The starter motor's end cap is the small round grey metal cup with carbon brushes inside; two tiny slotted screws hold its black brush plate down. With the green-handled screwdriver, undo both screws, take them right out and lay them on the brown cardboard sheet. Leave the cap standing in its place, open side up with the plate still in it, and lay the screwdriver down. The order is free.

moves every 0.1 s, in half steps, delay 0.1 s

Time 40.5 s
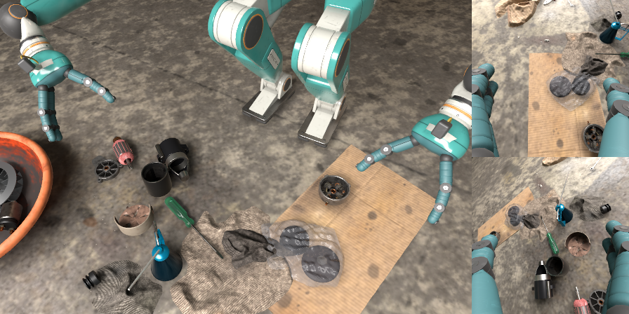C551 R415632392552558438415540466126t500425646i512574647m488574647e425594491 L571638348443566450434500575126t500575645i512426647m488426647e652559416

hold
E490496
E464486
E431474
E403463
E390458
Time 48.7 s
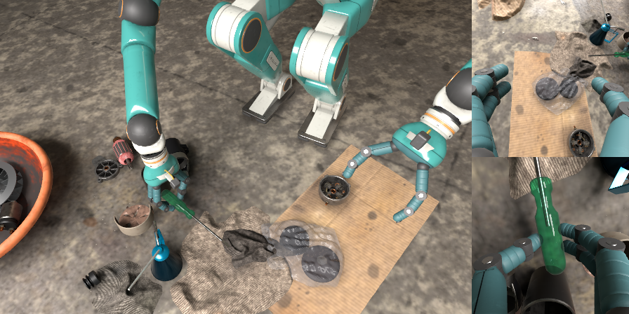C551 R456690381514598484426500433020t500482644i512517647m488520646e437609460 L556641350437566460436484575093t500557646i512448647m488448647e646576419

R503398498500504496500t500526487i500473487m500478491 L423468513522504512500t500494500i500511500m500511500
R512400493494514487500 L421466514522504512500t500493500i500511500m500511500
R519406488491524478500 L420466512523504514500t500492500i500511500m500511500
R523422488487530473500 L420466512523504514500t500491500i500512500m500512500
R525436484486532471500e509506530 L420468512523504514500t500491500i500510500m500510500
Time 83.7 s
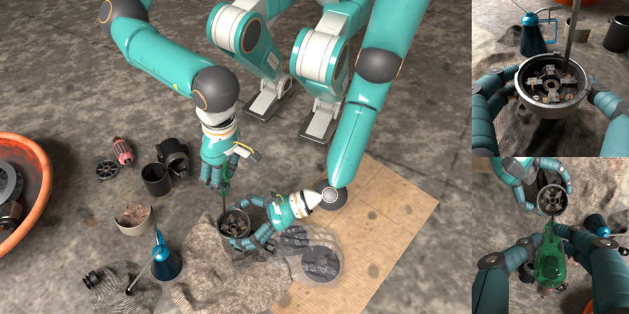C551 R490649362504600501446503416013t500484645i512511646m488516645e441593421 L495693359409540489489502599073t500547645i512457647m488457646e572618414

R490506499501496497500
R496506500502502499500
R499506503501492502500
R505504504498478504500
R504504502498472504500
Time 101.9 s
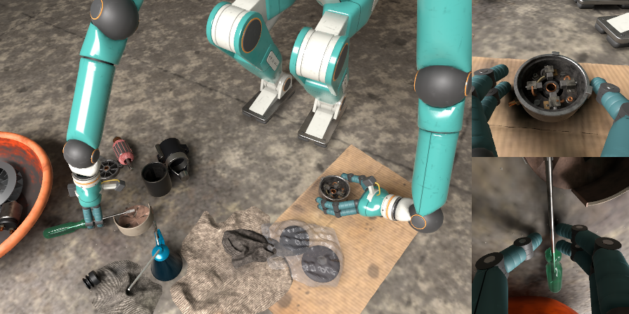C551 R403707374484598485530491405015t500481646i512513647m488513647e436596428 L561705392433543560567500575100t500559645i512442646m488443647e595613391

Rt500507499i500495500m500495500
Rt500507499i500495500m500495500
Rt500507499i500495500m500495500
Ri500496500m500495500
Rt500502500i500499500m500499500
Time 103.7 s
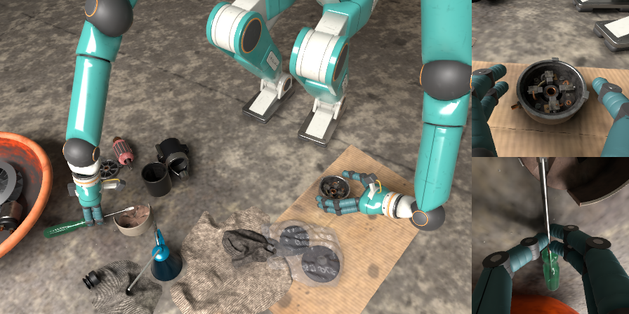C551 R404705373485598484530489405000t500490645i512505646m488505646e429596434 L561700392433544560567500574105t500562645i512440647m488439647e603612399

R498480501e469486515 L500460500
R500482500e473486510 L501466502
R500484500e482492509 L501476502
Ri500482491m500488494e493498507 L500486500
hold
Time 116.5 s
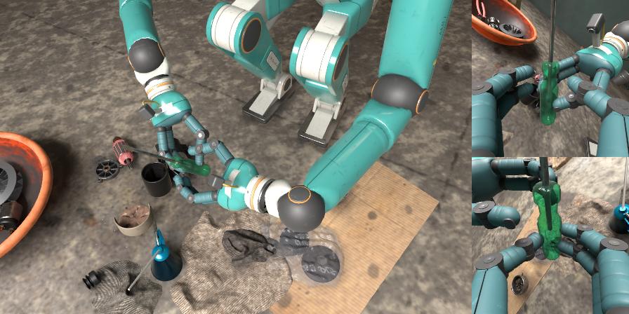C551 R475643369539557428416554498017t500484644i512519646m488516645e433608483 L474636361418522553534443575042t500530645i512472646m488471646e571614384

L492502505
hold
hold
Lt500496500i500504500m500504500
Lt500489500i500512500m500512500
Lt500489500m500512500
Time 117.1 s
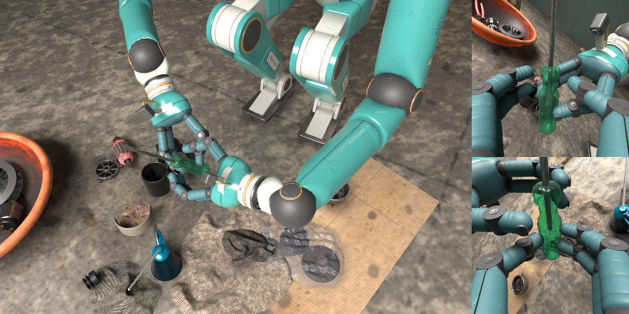C551 R475643369539557428416554498017t500484644i512519646m488516645e433608483 L473636361418522553533443575033t500526645i512476646m488475647e571615384

Lt500489500i500512500m500512500
Lt500498499i500501499m500502499
R500500500 Lt500492496i500506497m500507497
Lt500483491i500513494m500514493
Lt500483492i500514495m500515494
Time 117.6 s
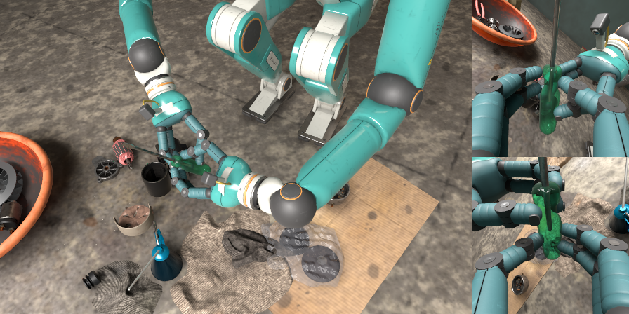C551 R475643369539557428416554498017t500484644i512519646m488516645e433608483 L473636361418522553533443575017t500516644i512483646m488482646e571615384

Lt500483492i500515494m500516494
Lt500481491i500517493m500517493
Lt500478488i500520491m500518492
Ri500473487 Lt500478488
Lt500476487i500523490m500519492
Rt500520491i500479491m500485494
Rt500507498i500493498m500495499
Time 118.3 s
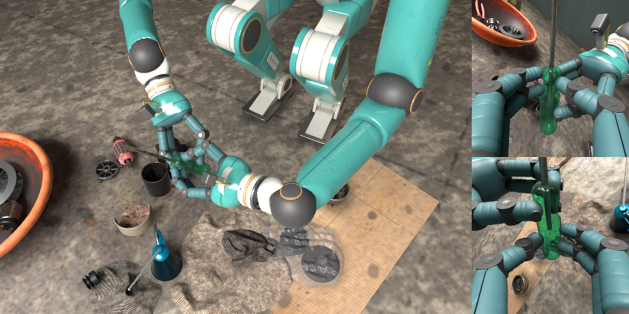C551 R475643369539558428416554498017t500483644i512519646m488516645e433608483 L473636361418522553533443575013t500514643i512484645m488486645e571615384

Rt500499500i500501500m500501500
Rt500498500i500502500m500503500
Rt500498499i500503500m500504500
Rt500497499i500504500m500505500
Rt500490500i500509500m500511501
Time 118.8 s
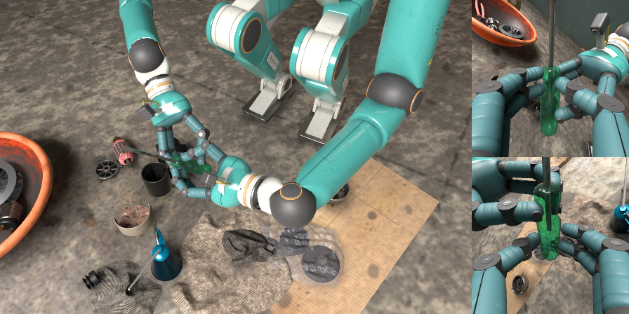C551 R475643369539557428416554498024t500479645i512522646m488519645e433608483 L473636361418522553533443575011t500514643i512484645m488486645e571615384

Rt500488500i500507500m500510501 Lt500479490i500521491m500517493
Rt500492501 Lt500484493i500516493m500513495
Rt500497500i500502500 Lt500485494i500516494m500512496
Rm500502500 Lm500512495
Rt500501500 Lt500484493
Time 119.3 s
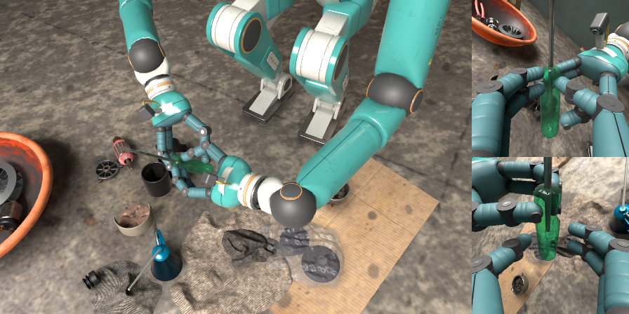C551 R475643369539557428416554498044t500468645i512529646m488529646e433608483 L473636361418522553533443575012t500514643i512485645m488486646e571615384

hold
hold
L501502497507494496500
L500504496515488493500
L501506494527480487500
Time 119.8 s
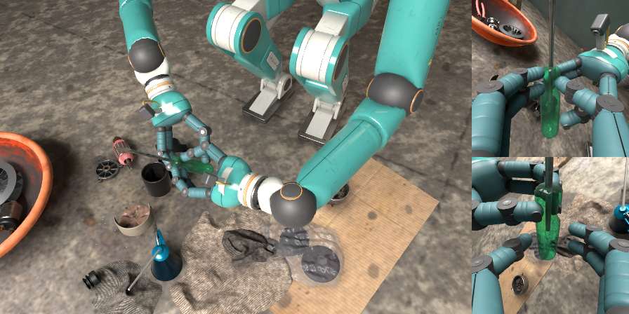C551 R475643369539557428416554498044t500469645i512529646m488530646e433608483 L473636361416522551529438573011t500514644i512485645m488486646e571615386

L502510492540470482500
L505514492549464476500
L506516491552462474500
L509516492555460475500
L510516496557458474500e510508557
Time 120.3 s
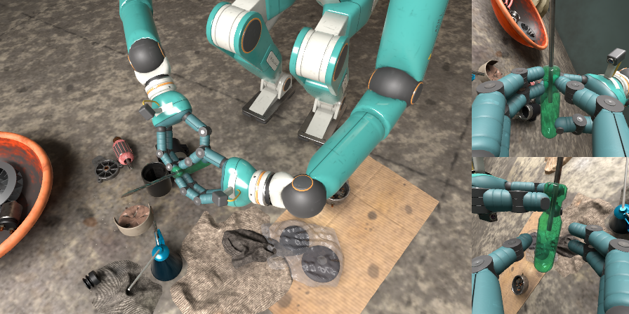C551 R475643369539557428416554498044t500469645i512529646m488530646e433608483 L473639358408521533496412547011t500514644i512485645m488486646e575617396

L509518499557458474500
L510518501555460475500
L514516503554460473500
L513514506554460473500
L513514509557460474500
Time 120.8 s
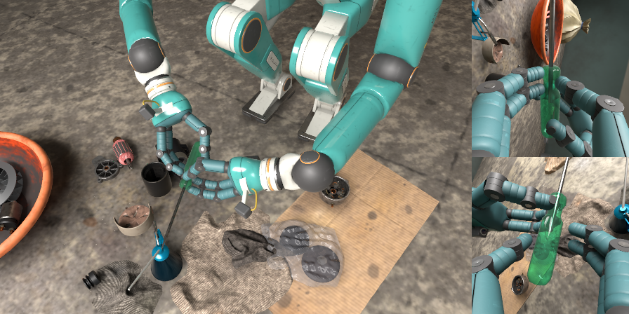C551 R475643369539557428416554498044t500469645i512529646m488530646e433608483 L477645358407535509464408484011t500514644i512485645m488486646e577618411

L514514510557460474500
L512510511552462477500
L510508512545466478500
L508506509534474483500
L504504507521484489500e490498514
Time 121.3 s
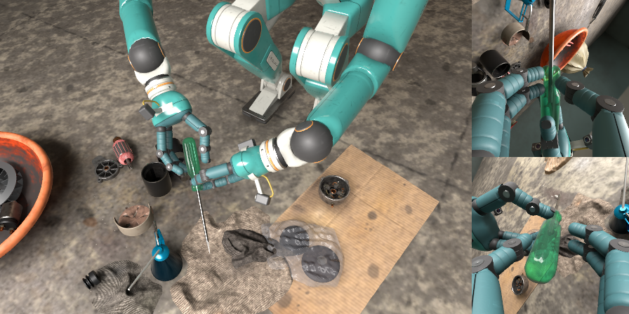C551 R475643369539557428416554498044t500469645i512529646m488530646e433608483 L480648360414551499461433437011t500514644i512485645m488486646e572617423

L500502504511494495500
hold
L500498500500500500500
hold
L500500500
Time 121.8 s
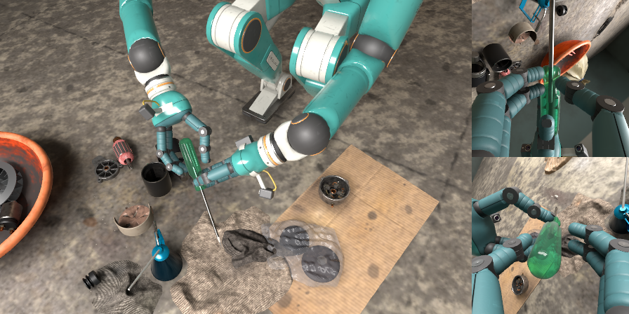C551 R475643369539557428416554498044t500469645i512529646m488530646e433608483 L480648361416554498462439431011t500514644i512485645m488486646e571617424

Rt500503500i500497500m500496500
R501498497500498504500i500498500m500497500
R501496497500496512500t500512497i500491498m500491498
R501494494499494522500t500502500i500498500m500498500
R500492493500492526500t500509498i500492499m500492499
R498492494499492522500t500496502i500502501m500503501
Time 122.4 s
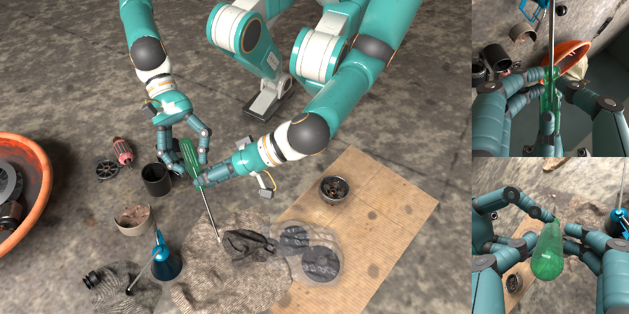C551 R475642368534562429410544495031t500476644i512524646m488524646e433608480 L480648361416554498462439431011t500514644i512485645m488486646e571617424

R500494496501494516500m500503501
R500498500501496509500
R500498500
hold
hold
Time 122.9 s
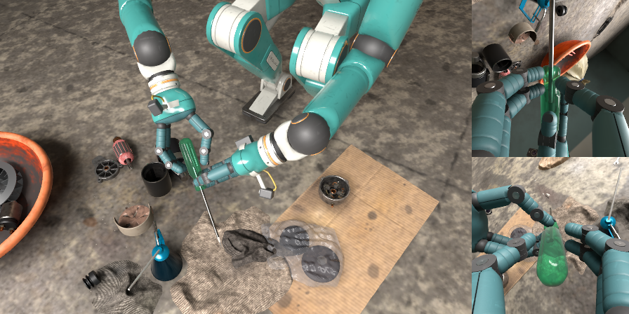C551 R475641367531565430407535491035t500473646i512525646m488526647e433608479 L480648361416554498462439431011t500514644i512485645m488486646e571617424

Rt500518499i500488501m500488501
Rt500520497i500488500m500482495
Rt500520496m500481494
Rt500521493m500480491 Lt500483493i500517494m500513495
Rt500523492i500498500
hold
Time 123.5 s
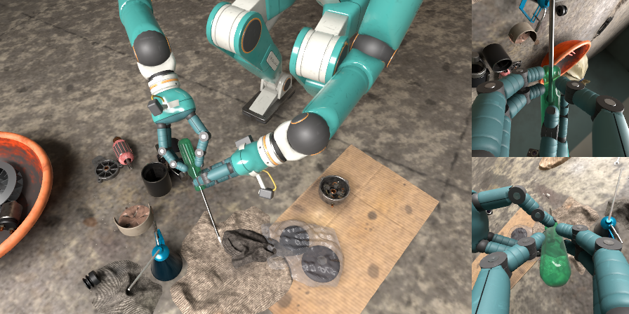C551 R475641367531565430407535491013t500487646i512514647m488520647e433608479 L480648361416554498462439431011t500514644i512486646m488487645e571617424

Rt500519492i500497500m500477491 Lt500481491i500517493m500513495
Rt500517492i500495499m500474490 Lt500488494i500511496
Ri500492498 Lt500496499i500504499m500503500
Lt500503502i500498501m500498501
Lt500507503i500495502m500495502
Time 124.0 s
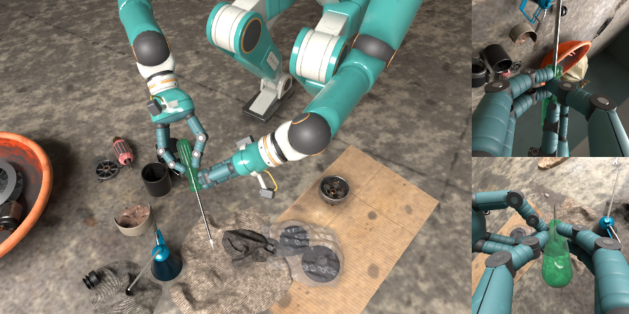C551 R474641367530565430406534491012t500490646i512515647m488523647e433608479 L481648361416554498462439431000t500503640i512494643m488495643e572617424

Lt500505503i500498502m500497502
L498500501
L503496501t500515506i500488504m500487505
L510492501t500535507i500464505m500470506
L524484501t500552503i500452502m500455503e504498514
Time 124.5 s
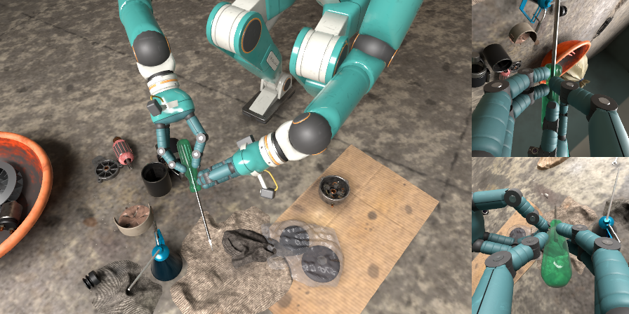C551 R475641367531565430407535491012t500490646i512515648m488523647e433608479 L481648361416554498462439431012t500514645i512485647m488486647e572617424

L539476501t500542498m500463499e507496519
L549468502i500476496m500473496e513496520
L556466502i500489497e522496517
L552468500
L544472498
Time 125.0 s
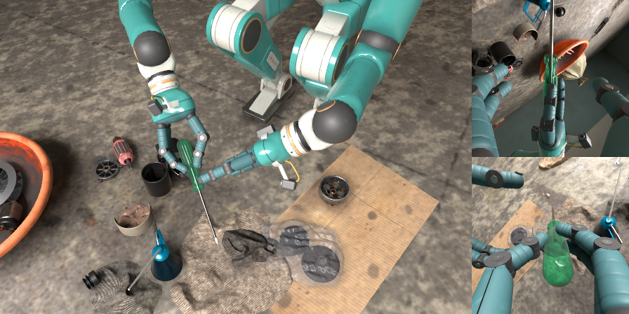C551 R475641367531565430407535491012t500489646i512514648m488522647e433608479 L494640362416554498462439431106t500562645i512439647m488440647e577616429

L531482500
L517488501
L508494502m500499500
hold
hold
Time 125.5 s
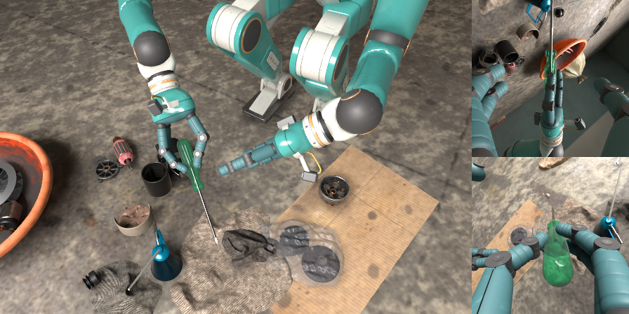C551 R475641367531565430407535491012t500489646i512514648m488522647e433608479 L499636362416554498462439431108t500563645i512438647m488438647e580616429

hold
L509494499
L521488499
L542478499496502500500
L558474499487508501500
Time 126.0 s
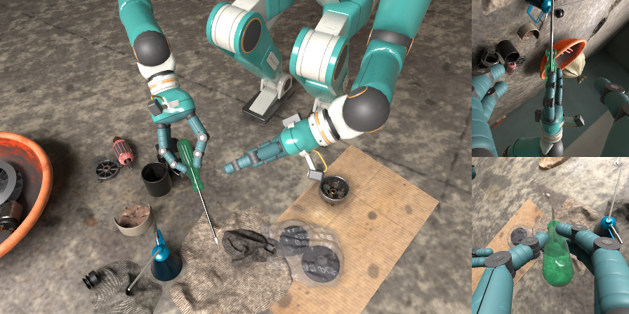C551 R475641367531565430407535491012t500489646i512514648m488522647e433608479 L504633361416554498461438432108t500563645i512438647m488438647e583615430

L564490493468520501500
L562510487448532504500
L556522484441536504500
L550526482438536503500
L547528484438538503500
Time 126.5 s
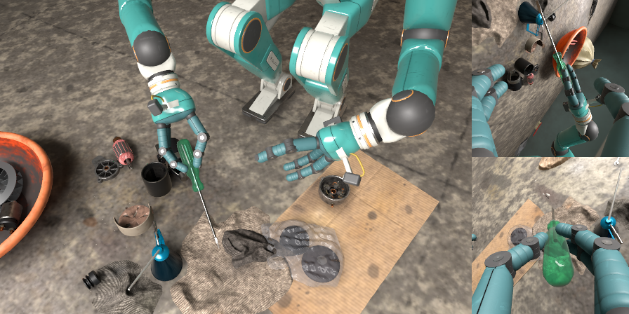C551 R475641367531565430407535491012t500489646i512514648m488522647e433608479 L522636358414551498450415485108t500563645i512438647m488438647e601612427

L547528484438538503500
L547528484439536505500e535486488
L547526484439536505500e527488487
L547528484438538503500e528490485
L549528483437538502500e523492481
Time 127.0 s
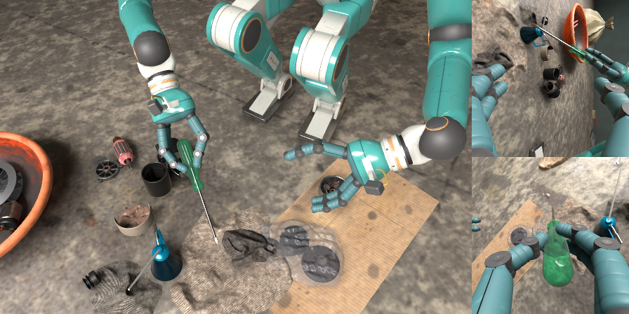C551 R475641367531565430407535491012t500489646i512514648m488522647e433608479 L533643354412548500457421544108t500563645i512438647m488438647e611608423

L546528483438538503500
L546526483438536503500
L547528484438536503500
L547530489438536503500
L552538496437534502500
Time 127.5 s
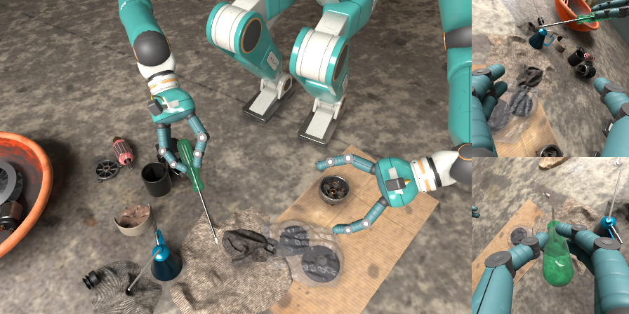C551 R475641367531565430407535491012t500489646i512514648m488522647e433608479 L548651350411546504487466593108t500563645i512438647m488438647e616606418

L556548510439530501500
L555558531451520500500
L550566553464508499500
L544568569478496499500
L536566576491486501500
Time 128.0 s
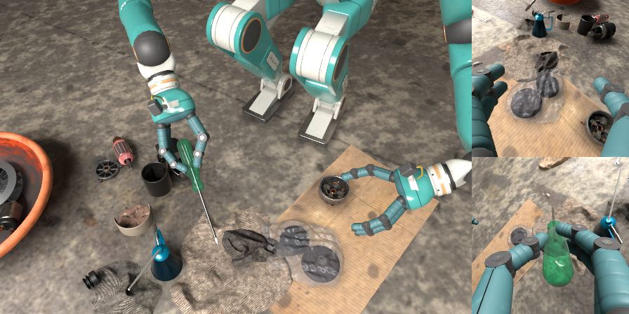C551 R475641367531565430407535491012t500489646i512514648m488522647e433608479 L561668363412546496495500600108t500563645i512438647m488438647e616605428

L530566581497482499500
L525564581499482498500
L516562585502486499500
L506560584502492499500
L497550573500496500500
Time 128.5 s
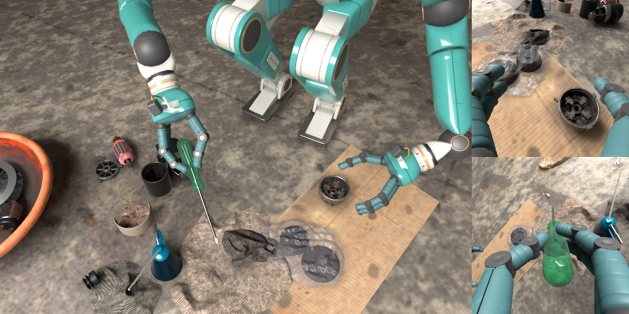C551 R475641367531565430407535491012t500489646i512514648m488522647e433608479 L566685385413547485483500598108t500563645i512438647m488438647e608603444

L493530545
L496512517
L499502503
hold
hold
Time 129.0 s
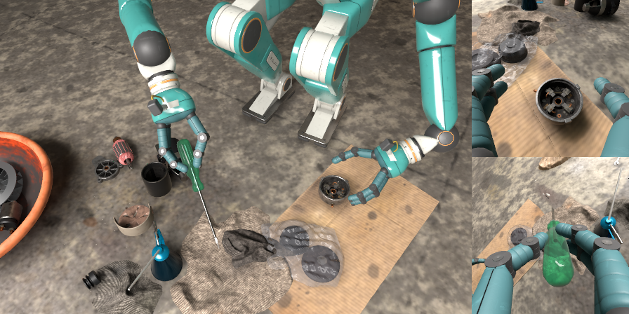C551 R475641367531565430407535491012t500489646i512514648m488522647e433608479 L565687389413547484482500598108t500563645i512438647m488438647e606604445

L503506498502502499500t500504500i500496500m500496500
L510514496502504499500t500508501i500489500m500490500
L515528493500508500500t500508501
L521542492500510500500t500506500i500495500
L514546496500508500500
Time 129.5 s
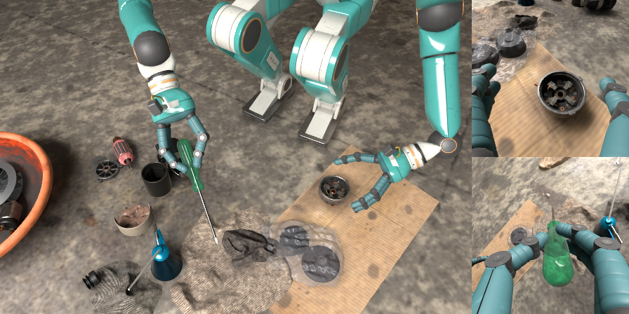C551 R475641367531565430407535491012t500489646i512514648m488522647e433608479 L568693388412547489488500599126t500572646i512427647m488428647e607606437

L504542500
L498532501501502497500
L498520501
L499510503
L500504500500500500500
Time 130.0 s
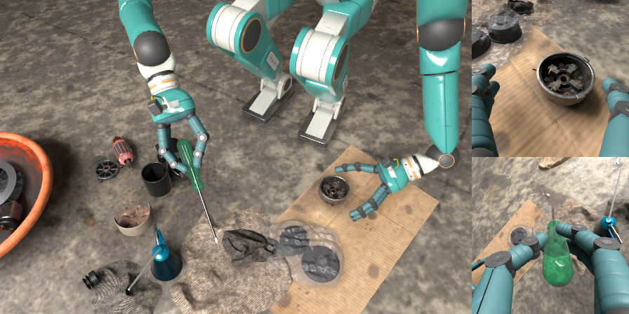C551 R475641367531565430407535491012t500489646i512514648m488522647e433608479 L569701388412547491490500599126t500574645i512427647m488428647e605610430

hold
hold
hold
Le485506502
Le472510504
Le469510503
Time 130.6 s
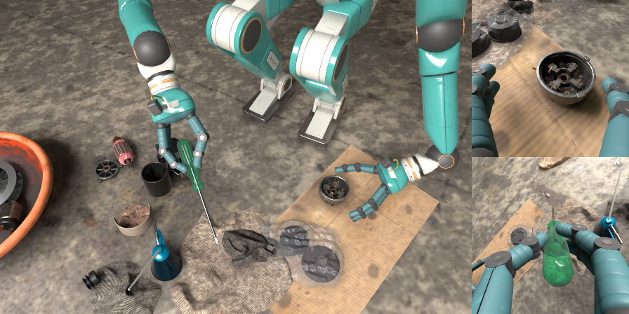C551 R475641367531565430407535491012t500489646i512514648m488522647e433608479 L568701388412547491490500599126t500573646i512427647m488428647e602611430

Le471510502
Le469510500
Le468510499
L496504500
R500500500 L500500500
